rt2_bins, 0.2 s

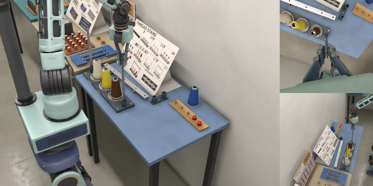R 394 195 290, 0 0 -100, 66 -75 0, 13. Base. Camera -187 -1024 1151, 38 69 -62, 87 -49 0

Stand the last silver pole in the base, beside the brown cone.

0 128 128 124 128 128 128 255 128 128 128
